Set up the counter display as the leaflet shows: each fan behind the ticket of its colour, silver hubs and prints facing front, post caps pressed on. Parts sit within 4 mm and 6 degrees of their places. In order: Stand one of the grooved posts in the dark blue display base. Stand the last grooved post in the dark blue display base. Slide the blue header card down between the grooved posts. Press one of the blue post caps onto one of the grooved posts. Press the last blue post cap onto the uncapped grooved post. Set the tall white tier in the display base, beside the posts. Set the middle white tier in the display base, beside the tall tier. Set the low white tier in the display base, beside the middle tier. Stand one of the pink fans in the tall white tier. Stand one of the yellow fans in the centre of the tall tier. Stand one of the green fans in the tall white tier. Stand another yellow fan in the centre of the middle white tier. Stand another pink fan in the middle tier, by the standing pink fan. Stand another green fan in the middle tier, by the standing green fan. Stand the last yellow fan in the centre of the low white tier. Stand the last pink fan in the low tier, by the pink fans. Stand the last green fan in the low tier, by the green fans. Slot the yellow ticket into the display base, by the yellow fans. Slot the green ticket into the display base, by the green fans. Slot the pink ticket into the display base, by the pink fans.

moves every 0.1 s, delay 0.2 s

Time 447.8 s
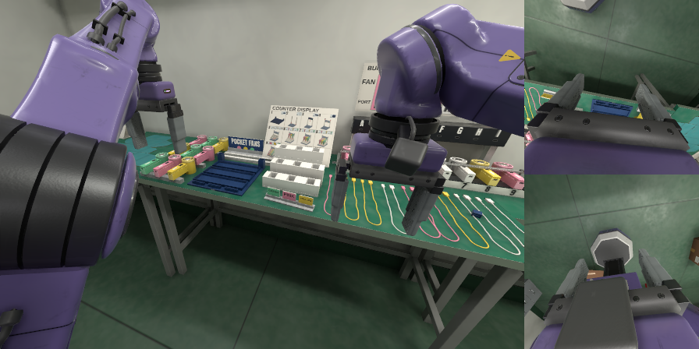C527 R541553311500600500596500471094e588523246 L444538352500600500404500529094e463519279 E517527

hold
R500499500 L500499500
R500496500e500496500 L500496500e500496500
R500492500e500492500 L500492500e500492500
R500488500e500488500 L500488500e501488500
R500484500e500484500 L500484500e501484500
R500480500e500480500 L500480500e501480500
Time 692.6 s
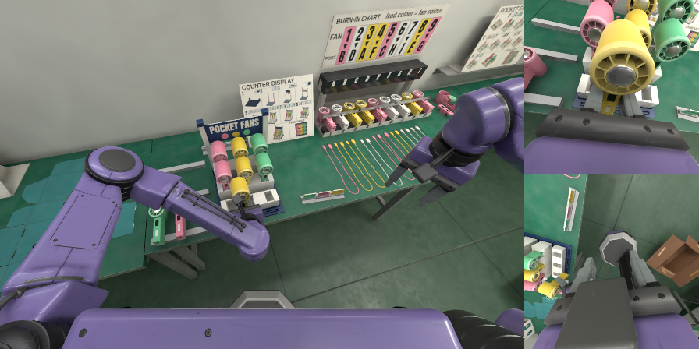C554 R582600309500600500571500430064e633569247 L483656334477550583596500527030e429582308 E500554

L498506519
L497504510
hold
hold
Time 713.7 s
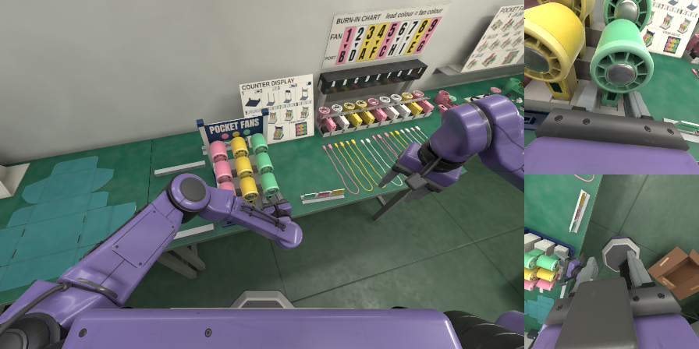C554 R582609316499600509579507439056e633571246 L506671351476534591597500526046e457596303 E500554

R498555546523476496500 L505487474498500501500
R498554546523476494500 L499482476493501505500
R498555545523477493500 L492475477486502509500
R498556543522479492500 L483464475478504513500
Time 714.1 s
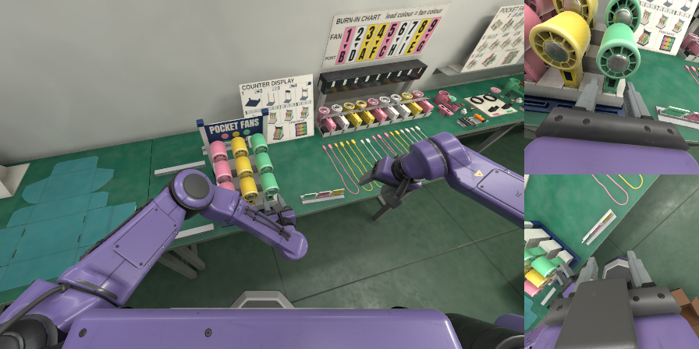C554 R581631334495593536594516472056e633573247 L508667340476536590597501525046e460591304 E500554

R498557541521481492500 L476455473472506516500
R498557538520482491500 L469451475469510517500
R497557534519484491500e490517531 L463452479468512517500
R497553526516487493500e489523527 L457455485468515516500
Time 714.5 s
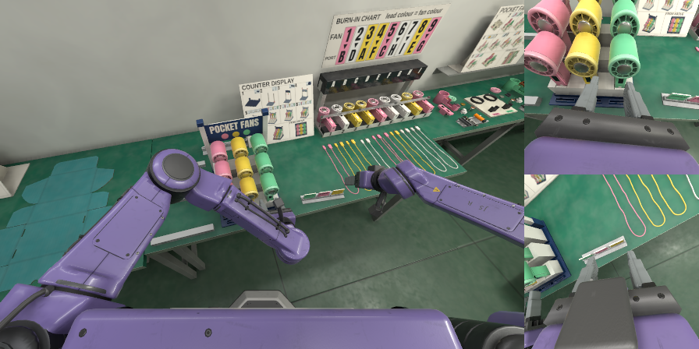C554 R581648348492583555599512497056e632575254 L504657332474552582597518519046e452580308 E500554

R497547518511491495500 L451458489468517514500
R499534510507495497500 L446462494469520512500
R499521504 L441465497470521510500
R499510501 L437468499472523508500
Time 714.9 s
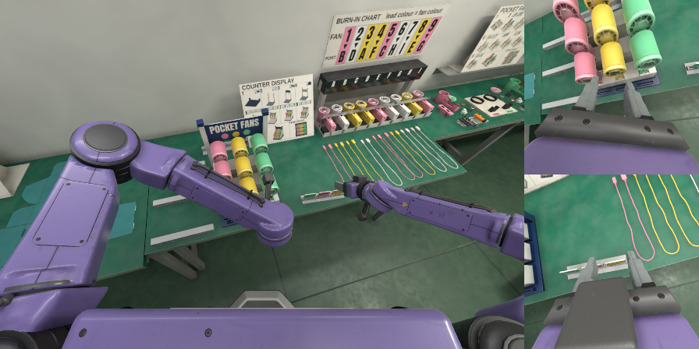C554 R580669359488572568599501515056e627583265 L487639325475577558591540486046e421563306 E500554

L435471500474525507500
R500501500 L433475499476526505500
L432478498477527503500e434500440
L431480494479527501500
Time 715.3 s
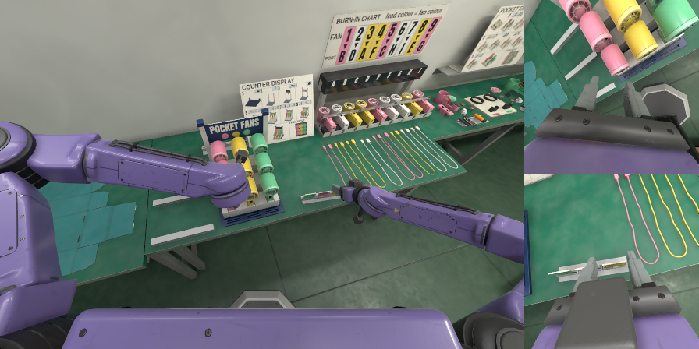C554 R580673359488571570599500516056e627585266 L469629325480590539579538453046e399558296 E500554

L431482491481528500500
L431483485484528499500
L432485479485528498500
L434486473487528498500
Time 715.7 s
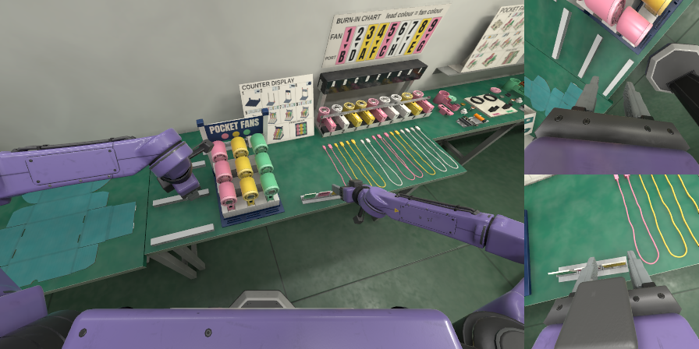C554 R580673359488571570599500516056e627585266 L445622323488597521557524421046e377558274 E500554

L437487467489528498500
L442488463491526497500
L448489461492524497500
L460491466493519498500
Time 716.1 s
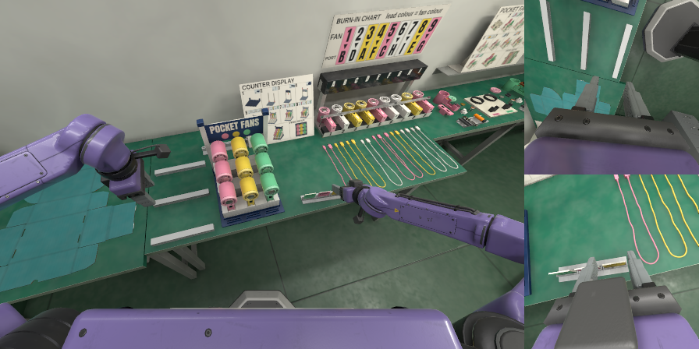C554 R580673359488571570599500516056e627585266 L422616315495600508527509404046e367568249 E500554

L472494475495513499500
L485497486497507500500
hold
hold
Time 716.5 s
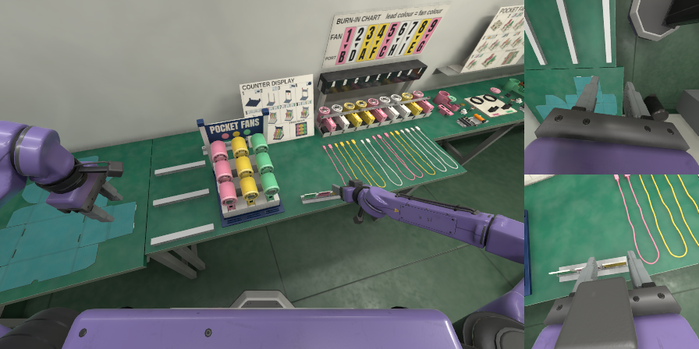C554 R580673359488571570599500516056e627585267 L407613303500600501503501400046e366580233 E500554

L499500500
hold
R500500500
R501504501
